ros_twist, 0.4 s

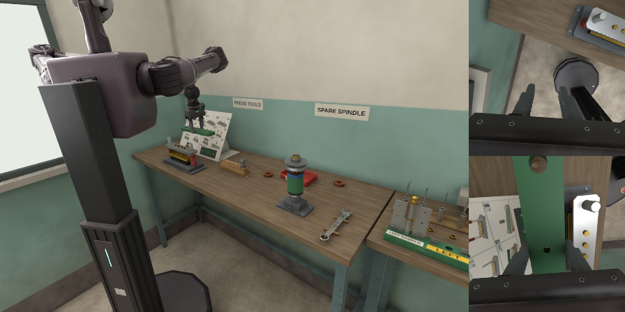R 542 -90 205, -1 0 -100, -87 50 1, 56. L 441 272 316, 0 0 -100, -27 -96 0, 38. Base. Camera -684 -657 561, 89 26 -37, 25 -97 -8

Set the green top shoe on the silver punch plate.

right_twist: {linear: {x: 0.026, y: 0.066, z: -0.048}, angular: {x: 0.01, y: 0.01, z: 0.02}}
right_gripper: {position: 0.046}
left_twist: {linear: {x: 0.001, y: 0.002, z: -0.001}, angular: {x: 0.00, y: 0.00, z: 0.00}}
left_gripper: {position: 0.038}
cmd_vel: {linear: {x: 0.000, y: 0.000}, angular: {z: 0.000}}
